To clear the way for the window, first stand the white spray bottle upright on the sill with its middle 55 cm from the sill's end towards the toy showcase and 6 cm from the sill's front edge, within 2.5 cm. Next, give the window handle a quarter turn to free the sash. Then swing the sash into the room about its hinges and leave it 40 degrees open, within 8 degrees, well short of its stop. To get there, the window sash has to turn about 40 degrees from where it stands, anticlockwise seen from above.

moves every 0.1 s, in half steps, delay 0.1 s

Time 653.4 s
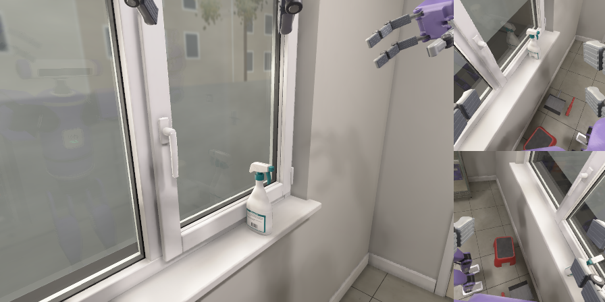C517 R588494405420555477472499596128e677534409 L496485332514555582599495486128e467522241

hold
R497504505500502502500
R492512510501506506500
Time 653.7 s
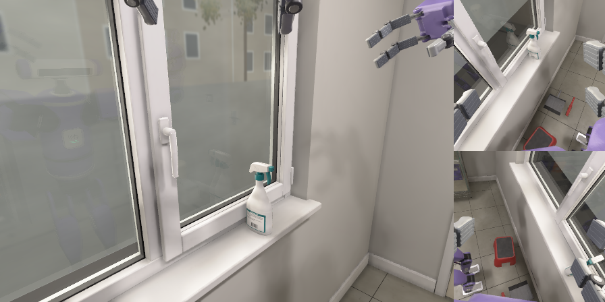C517 R588494405420555477472499596128e677534409 L496485332514555582599495486128e467522241

R485528522501510512500
R476542535503514518500
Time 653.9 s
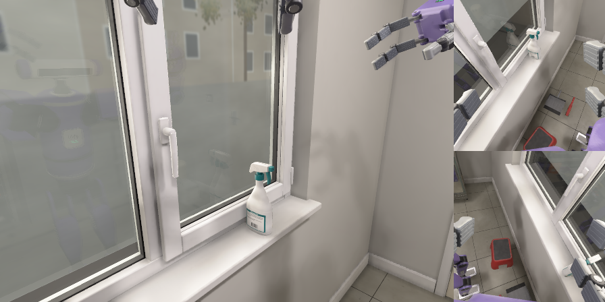C517 R587496406417553480475497597128e677537410 L496485332514555582599495486128e467522241

R468554545502520522500
R463560551502524524500
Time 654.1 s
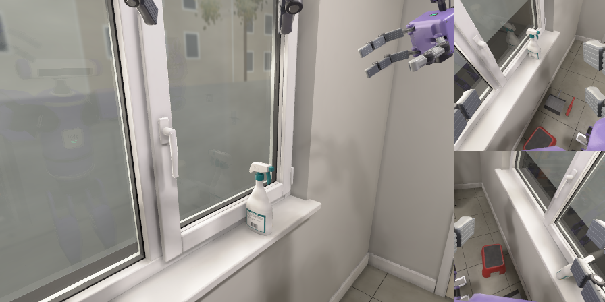C517 R584502411413547486481494598128e676545411 L496485332514555582599495486128e467522241

R462564553502524524500
R461566556502524522497
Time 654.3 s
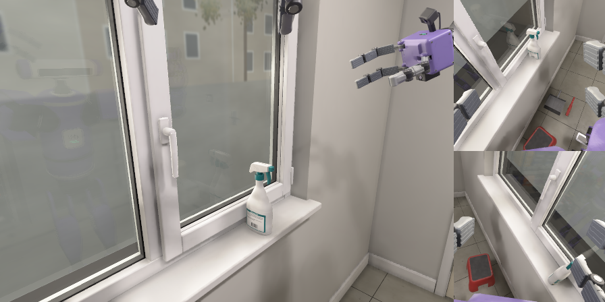C517 R580509417408538495492492599128e676557411 L496485333514555582599495486128e467522241

R457568559501526520500
R454572561500528516482
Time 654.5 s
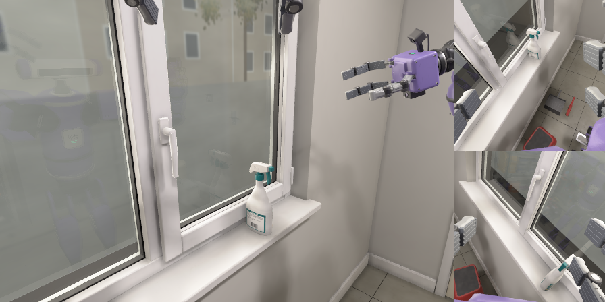C517 R575516423405530504502491600125e675568409 L496485332514555582599495486128e467522241

R452574564499530511500
R450574564498530507463
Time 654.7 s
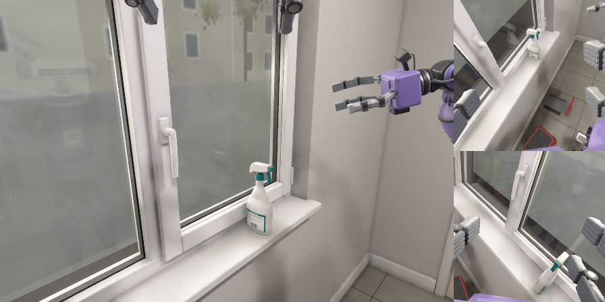C517 R570524430404525515513492599112e675577406 L496485333514555582599495486128e467522241

R450574564494530501500
R450574564491530496472
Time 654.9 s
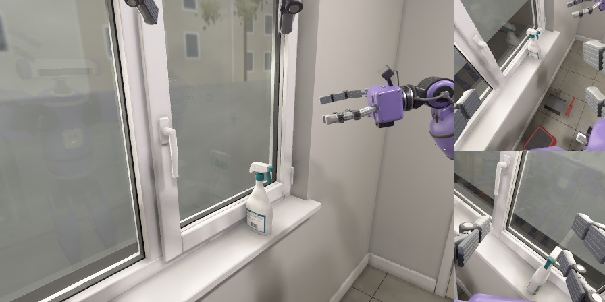C517 R565533438406523525524493597092e675582404 L496485332514555582599495486128e467522241

R452570564489528490500
R454568561488528485500
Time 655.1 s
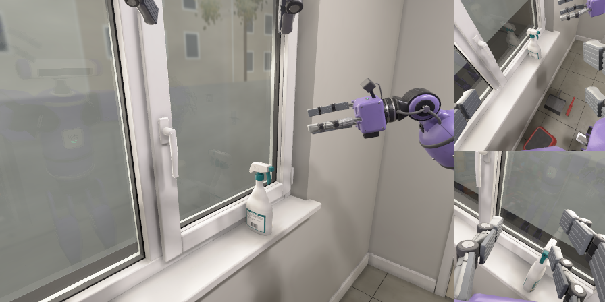C517 R559541445410526534535496594071e674582404 L497485332514555582599495486128e467522241

R455564559485528481500
R457560557482526480500
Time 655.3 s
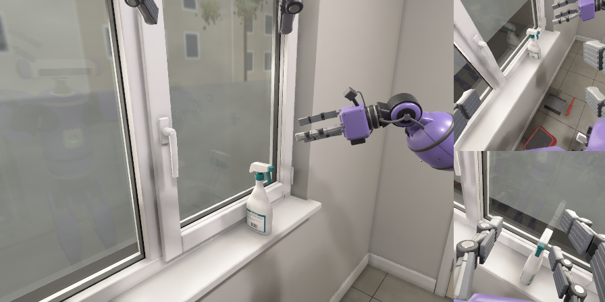C517 R554548451415533542544499590071e672579407 L497485332514555582599495486128e467522241

R460556552481524476500
R463550549481522474500
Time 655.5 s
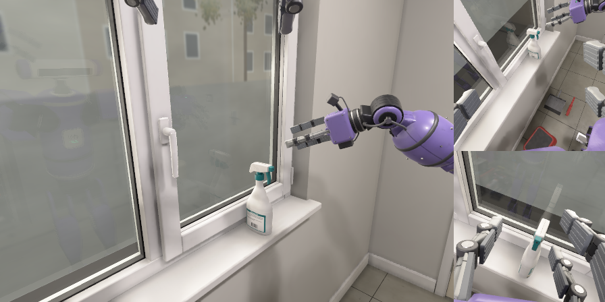C517 R549555457422542546552501586071e668575412 L496485332514555582599495486128e467522241

R468544545480520472500e431458545
R471540540480520472500
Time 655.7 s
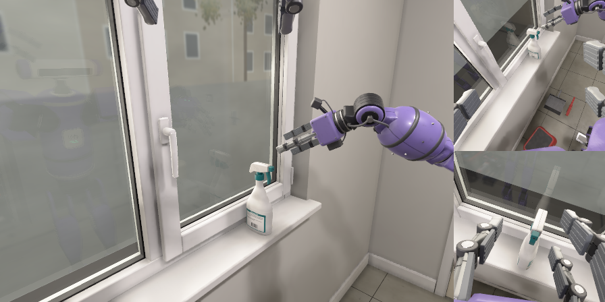C517 R545560462431553549559502581071e662569417 L496485332514555582599496486128e467522241

R472536536480518472500
R475532533483514475500
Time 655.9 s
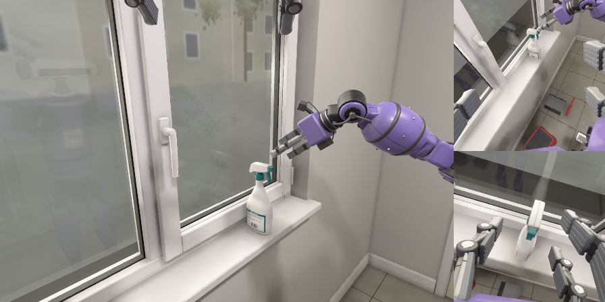C517 R542565467440564549564502576071e654566421 L496485333514555582599495486128e467522241

R482526525487512481500
R487518516490508486500
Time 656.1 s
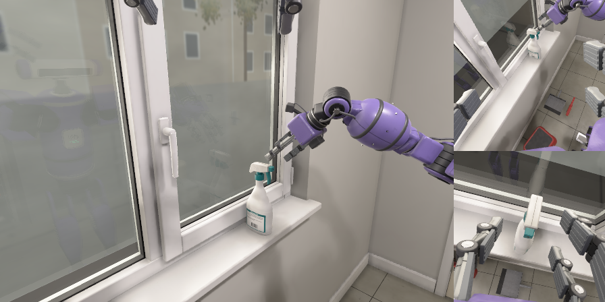C517 R539568470449572547568501573071e646563425 L496485333514555582599495486128e467522241

R494506508496504493500
hold
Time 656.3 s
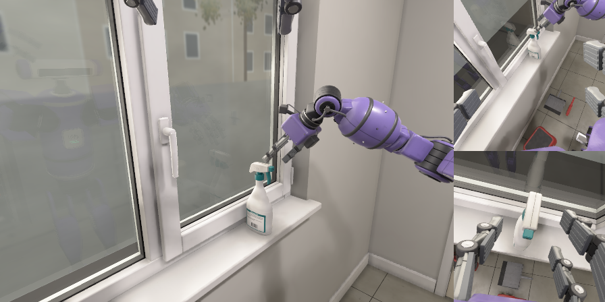C517 R538570472453575546570500571071e640562426 L496485333514555582599495486128e467522241

hold
hold
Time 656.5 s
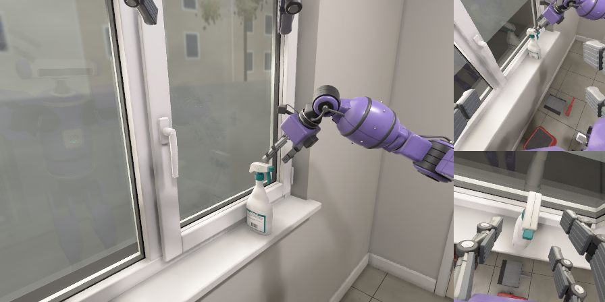C517 R538570472454576546570500571071e639562427 L496485332514555582599495486128e467522241

R499502502
R494510508
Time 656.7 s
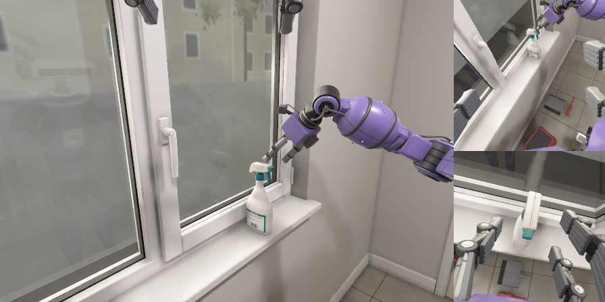C517 R538570472454576546570500571071e639562427 L496485332514555582599495486128e467522241

R489520513500500500495
R478534520
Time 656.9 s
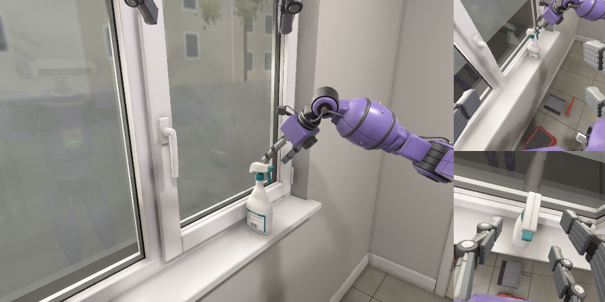C517 R537571473454576546570500571071e639563427 L496485332514555582599495486128e467522241

R472546526500500500488
R471550530
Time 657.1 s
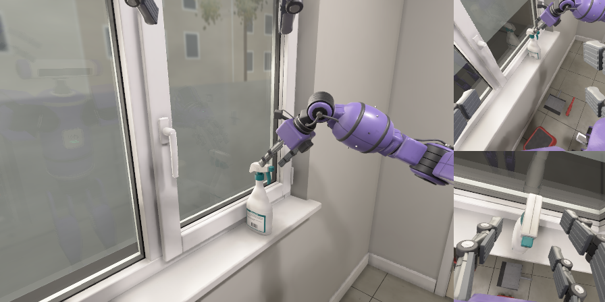C517 R535576475454576546570500571071e637564427 L497485332514555582599495486128e467522241

R472544528500500502485
R480532520
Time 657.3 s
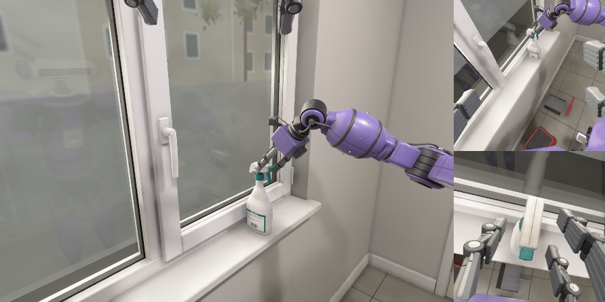C517 R531581479454576546570500571056e634567427 L496485333514555582599495486128e467522241

R488520511
R493508506
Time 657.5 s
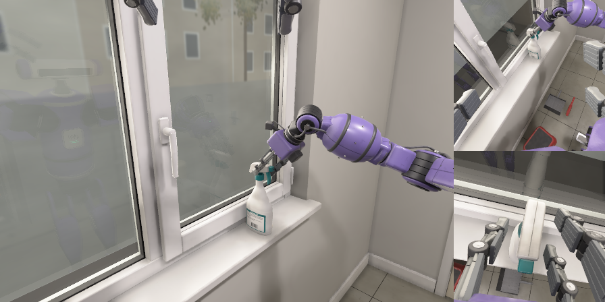C517 R529584481453576546570500571056e632569427 L496485333514555582599495486128e467522241

R498504500
hold
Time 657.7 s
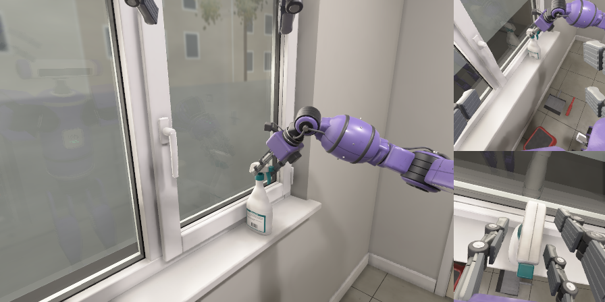C517 R529585481453575546570500571056e631569427 L496485332514555582599495486128e467522241

R500500500500500500460
R500500500500500500460
R500500500500500500460
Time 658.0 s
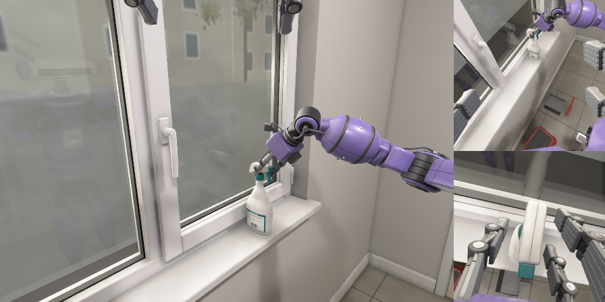C517 R529585481453575546570500571056e631569426 L496485332514555582599495486128e467522241

hold
R500500500500500500462
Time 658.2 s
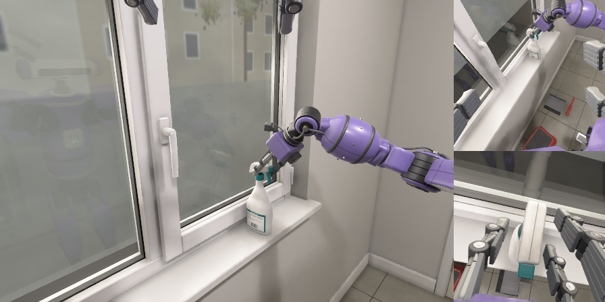C517 R529585481453575546570500571051e631569426 L496485332514555582599495486128e467522241

hold
hold
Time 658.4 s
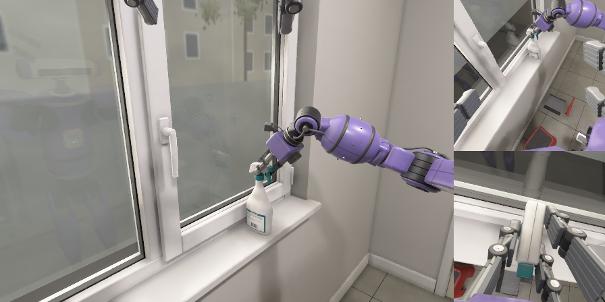C517 R529585481453575546570500571024e631569426 L496485332514555582599495486128e467522241

hold
hold
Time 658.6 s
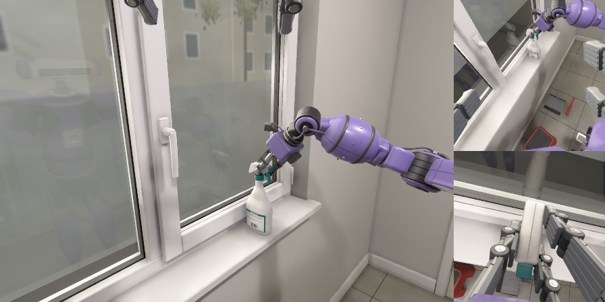C517 R529585481453575546570500571024e631569426 L496485333514555582599495486128e467522241

hold
hold
hold
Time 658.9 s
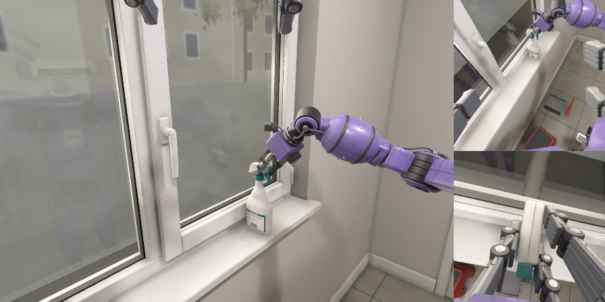C517 R529585481453575546570501571023e631570426 L496485332514555582599495486128e467522241

R501494498
R500486494
R497474480
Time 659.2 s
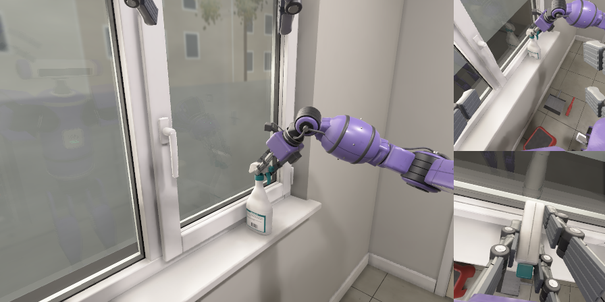C517 R529585481453575546570500571023e632570426 L496485333514555582599495486128e467522241

R488464460
R473468437
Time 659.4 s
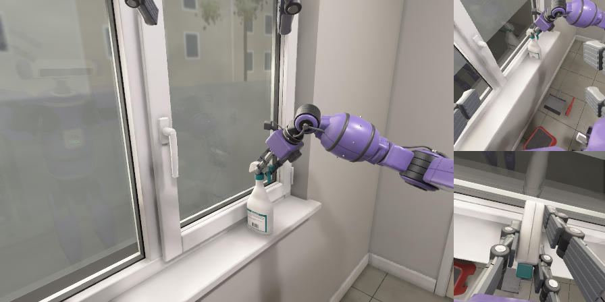C517 R528583478454576546570500571023e631569427 L496485333514555582599495486128e467522241

R461478419
R448486412
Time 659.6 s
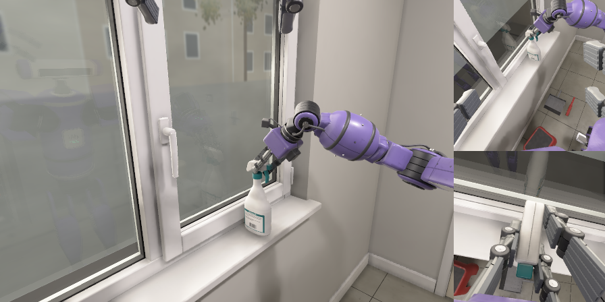C517 R525580471454576546571500571023e629568427 L497484333514555582599495486128e467522241

R442492412500498502500
R436498413
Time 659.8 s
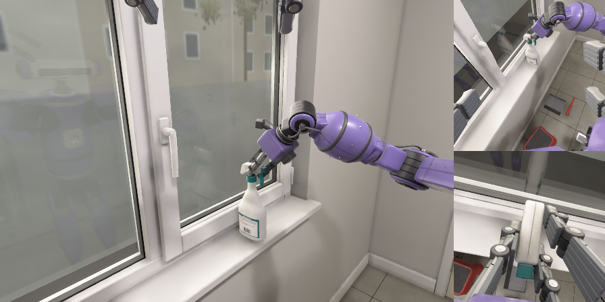C517 R518579461454576546571499571023e624568427 L496485333514555582599495486128e467522241

R435498416500496502500
R433496416500494502500
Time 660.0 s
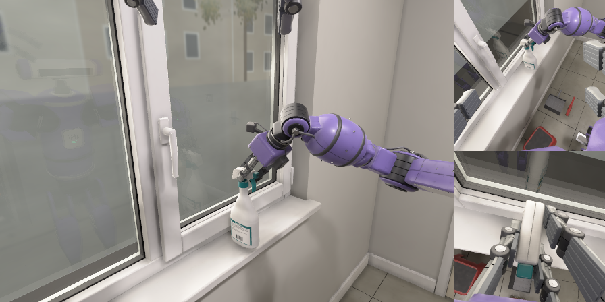C517 R511579452454576546570499571023e617569427 L496485333514555582599495486128e467522241

R431498417499494502500
R431498417499494502500e421512481
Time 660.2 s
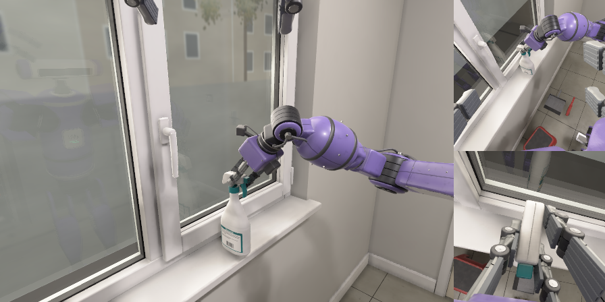C517 R503579442453576545569500573023e609570427 L496485333514555582599495486128e467522241

R430498419500494502500
R430498419500494502500
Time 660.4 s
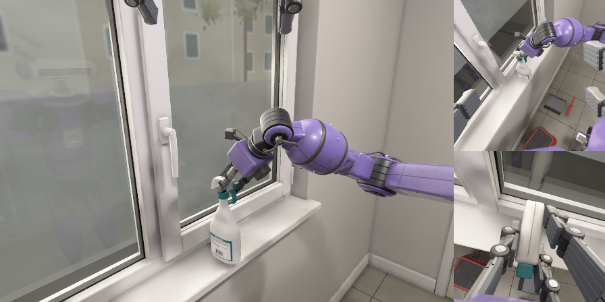C517 R495580433451576544567500574023e600571425 L496485333514555582599495486128e467522241

R430496419500492502500
R428496420500492500500
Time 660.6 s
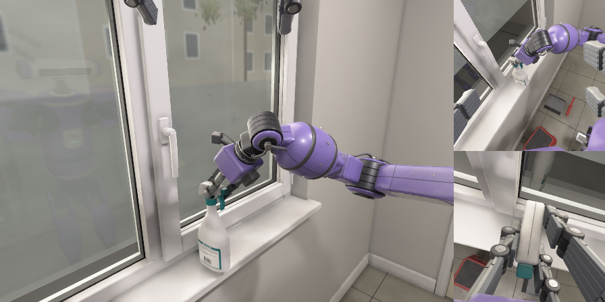C517 R487580425450575543565500576023e591571422 L496485333514555582599495486128e467522241

R427494424500492500500
R426494422500490502500e430468470
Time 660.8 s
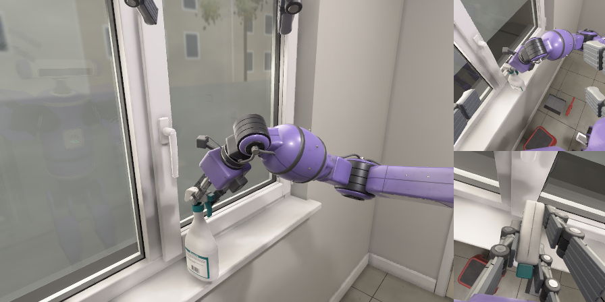C517 R478580416450576542563500577023e582571419 L496485333514555582599495486128e467522241

R427494424500492502500e434464469
R425492426500492502500
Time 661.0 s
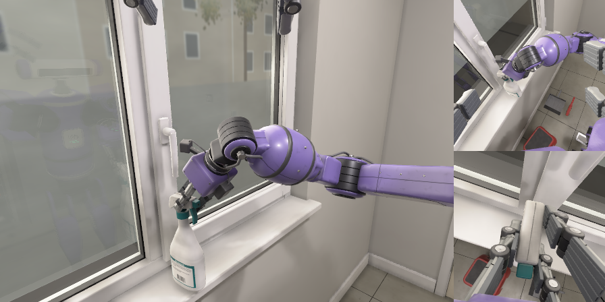C517 R469580408448575540561500580023e574568415 L496485333514555582599495486128e467522241

R425494424498490500500
R423492427499488502500
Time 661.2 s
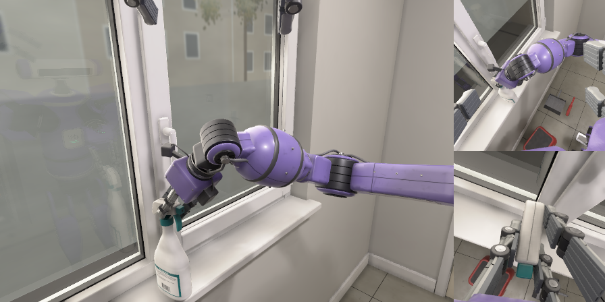C517 R460580400447576538558500581023e566565411 L496485333514555582599495486128e467522241

R422492431500490502500
R421496436502492501500
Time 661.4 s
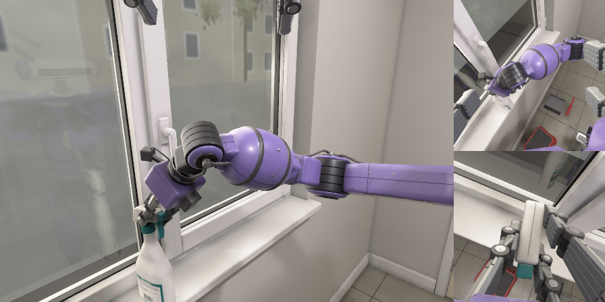C517 R451579392445576535555501584023e559563405 L496485333514555582599495486128e467522241

R421498442500494502500
R426502453
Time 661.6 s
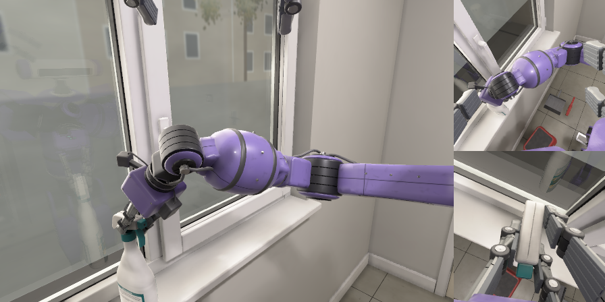C517 R442579385444576534552500585023e551560398 L496485333514555582599495486128e467522241

R435504463
R452502475
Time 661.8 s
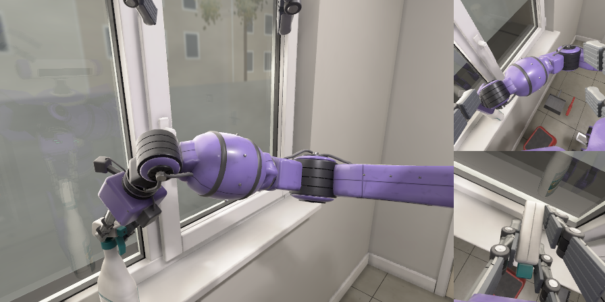C517 R434580381444576534552501585023e545558391 L496485332514555582599495486128e467522241

R471498485
R490496494
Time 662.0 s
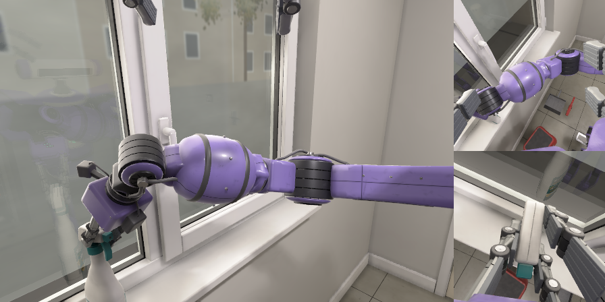C517 R429581378444575534552501585023e541556385 L496485332514555582599495486128e467522241

hold
hold
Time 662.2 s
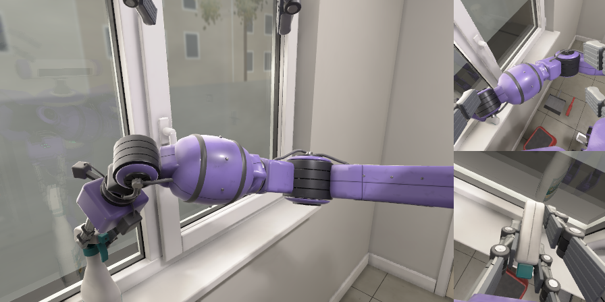C517 R428581378444575534552501585023e540555384 L496485332514555582599495486128e467522241

hold
R500500500502500500500
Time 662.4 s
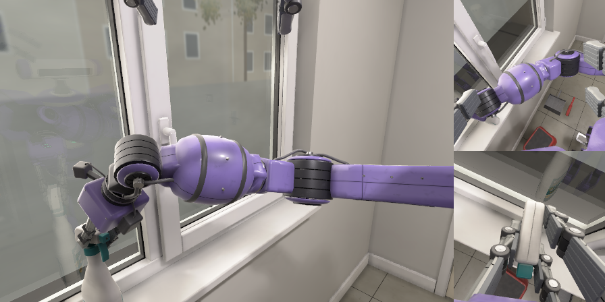C517 R428581378444575534552501586023e540555384 L496485333514555582599495486128e467522241

R500504500
R500508502
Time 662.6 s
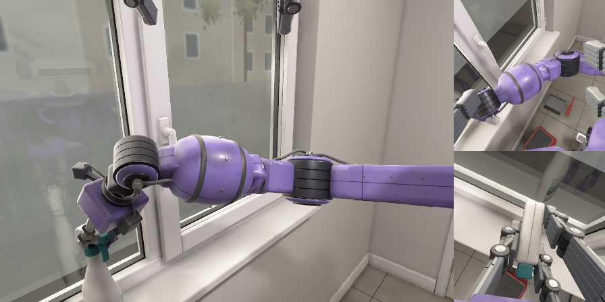C517 R428582378444576534552500585023e540555384 L496485333514555582599495486128e467522241

R499510502
R499510502
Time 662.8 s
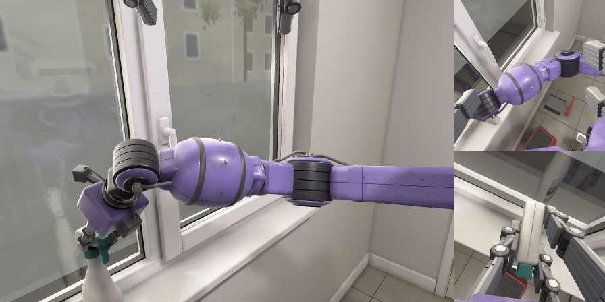C517 R427583378444576534552500586023e540556383 L496485333514555582599495486128e467522241

R500510502500500500536
hold
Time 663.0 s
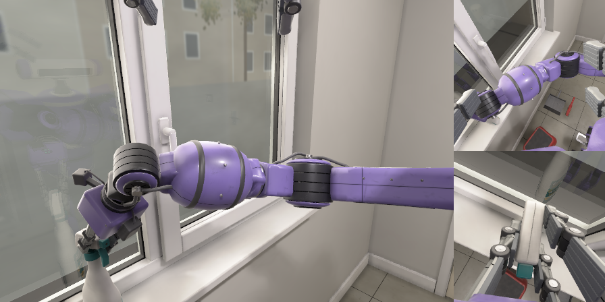C517 R427585378444576534552500586023e540557383 L496485333514555582599495486128e467522241

R502500500
hold
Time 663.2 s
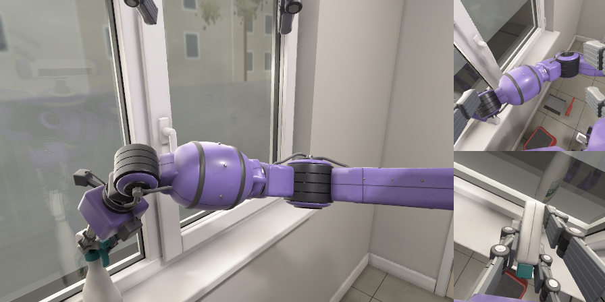C517 R427585379444575534552500586024e540557383 L496485332514555582599495486128e467522241

hold
hold
